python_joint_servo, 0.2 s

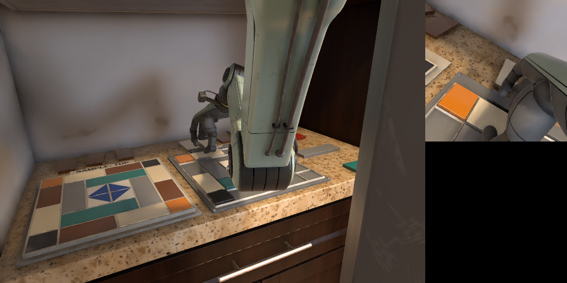R joints 22 20 93 25 -84 -19, 659 -109 31, -4 20 -98, 100 10 -2, 36, tips 20 17 133, 22 91 131, 8 54 78, -14 51 69. Torso joints 732. Base. Camera -129 171 341, 88 -36 -32, -39 -92 -3
arm.servo_j([0.377, 0.344, 1.623, 0.428, -1.461, -0.339])
arm.gripper.move(0.036)
arm.move_thumb(0.020, 0.017, 0.133)
arm.move_index(0.022, 0.091, 0.131)
arm.move_middle(0.008, 0.054, 0.078)
arm.move_ring(-0.014, 0.051, 0.069)
torso.move(0.732)
base.move(0.000, 0.000, 0.000)

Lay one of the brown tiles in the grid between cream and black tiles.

arm.servo_j([0.312, 0.392, 1.568, 0.458, -1.486, -0.437])
arm.gripper.move(0.032)
arm.move_thumb(0.022, 0.021, 0.131)
arm.move_index(0.021, 0.091, 0.131)
arm.move_middle(0.008, 0.053, 0.086)
arm.move_ring(-0.014, 0.048, 0.077)
